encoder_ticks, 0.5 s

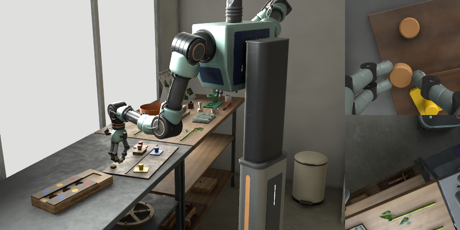R joints -28 119 129 -87 50 135, 366 -367 293, 0 0 -100, 0 100 0, 126, tips 0 -75 146, 12 74 147, -12 74 147. L joints 11 6 86 5 -97 101, 482 272 72, 1 0 -100, 20 -98 0, 22, tips 0 19 145, 12 -20 147, -12 -20 146. Torso joints 855. Base. Camera -936 1283 770, 70 -66 -27, -69 -72 -2
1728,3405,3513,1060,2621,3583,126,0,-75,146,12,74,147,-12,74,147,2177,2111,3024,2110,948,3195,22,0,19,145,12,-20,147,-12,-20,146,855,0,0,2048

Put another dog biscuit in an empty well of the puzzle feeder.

1728,3404,3512,1060,2622,3583,126,0,-75,146,12,74,147,-12,74,147,2165,2315,3042,2311,936,3174,7,0,11,143,12,-13,145,-12,-13,144,855,0,0,2048
